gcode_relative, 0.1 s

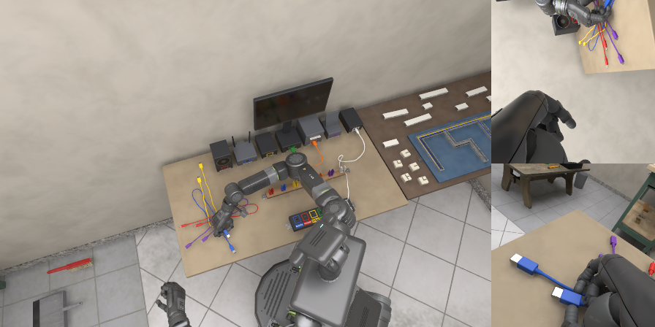R 453 -77 -2, -24 15 -96, 51 86 0, 5, tips 18 35 106, 18 66 107, 6 43 74, -10 40 66, -22 39 59. L 513 270 228, 84 7 -53, -9 100 0, 29, tips 15 -16 125, 15 -77 125, 7 -44 74, -10 -40 66, -21 -39 59. Base. Camera 141 265 1461, 23 -42 -88, -91 -41 -4

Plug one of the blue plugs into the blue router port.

T1 G91 G1 X0.1 Y0.0 Z9.9 A0.0 B0.0 C0.0 S4.9
T2 G91 G1 X0.3 Y-0.1 Z-0.1 A0.0 B0.0 C0.0 S28.5
